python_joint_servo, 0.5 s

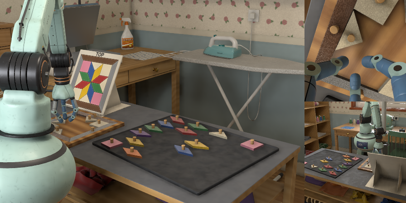R joints -40 37 115 -9 23 51, 327 293 853, 0 1 -100, 100 -4 0, 25, tips 0 -20 147, 18 10 146, -18 10 146. Torso joints 303. Base. Camera -631 -1018 1413, 72 63 -30, 65 -76 -2
arm.servo_j([-0.701, 0.647, 2.008, -0.156, 0.406, 0.885])
arm.gripper.move(0.025)
arm.move_thumb(0.000, -0.020, 0.147)
arm.move_index(0.018, 0.010, 0.146)
arm.move_middle(-0.018, 0.010, 0.146)
torso.move(0.303)
base.move(0.000, 0.000, 0.000)

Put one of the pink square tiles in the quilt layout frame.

arm.servo_j([-0.390, 0.564, 2.208, -0.153, 0.274, 0.648])
arm.gripper.move(0.024)
arm.move_index(0.018, 0.011, 0.147)
